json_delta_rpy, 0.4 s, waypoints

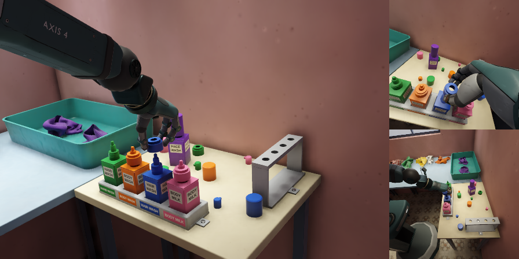R 510 151 969, 4 36 -93, 98 -20 -3, 30, tips 15 23 124, 24 67 126, 6 69 125. Base. Camera 7 -395 1269, 71 61 -35, 63 -78 -7

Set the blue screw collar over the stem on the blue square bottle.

{"arm": {"position": {"x": -0.3, "y": 2.1, "z": -5.5}, "rotation": {"roll": 0.0, "pitch": 0.0, "yaw": 0.1}, "grip": 0.16, "thumb": {"thumb_x": 1.0, "thumb_y": 7.0, "thumb_z": -1.0}, "index": {"index_x": -1.0, "index_y": -4.0, "index_z": -1.0}, "middle": {"middle_x": 0.0, "middle_y": -3.5, "middle_z": -1.5}}, "base": {"forward": 0.1, "left": 0.0, "turn_left": 0.0}}
